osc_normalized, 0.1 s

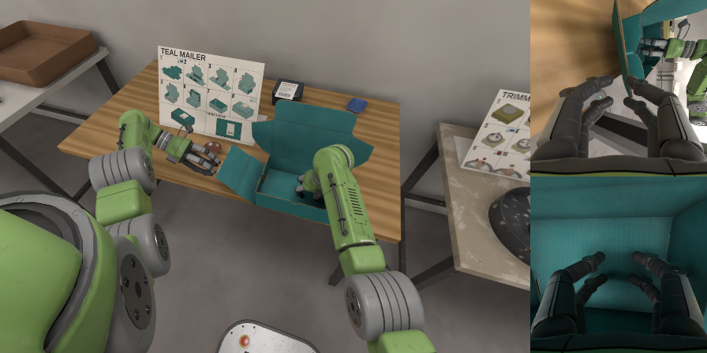R 580 20 803, 26 12 -96, 6 -99 -11, 36, tips 19 -26 147, 18 26 147, -18 23 145, -18 -26 147. L 532 346 870, 6 -85 -52, -21 -52 83, 16, tips 18 16 147, 18 -16 147, -18 -15 147, -18 16 147. Base. Camera 100 25 1501, 57 19 -80, 31 -95 0

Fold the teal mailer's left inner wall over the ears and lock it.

[0.000, 0.000, 0.000, 0.000, 0.000, 0.000, 0.43, 0.000, 0.000, 0.000, 0.000, 0.000, 0.000, 0.000, 0.000, 0.000, 0.000, 0.000, 0.000, -0.007, 0.011, -0.031, -0.059, 0.085, 0.090, 0.74, 0.000, 0.000, 0.000, 0.000, 0.000, 0.000, 0.000, 0.000, 0.000, 0.000, 0.000, 0.000, 0.000, 0.000, 0.000]
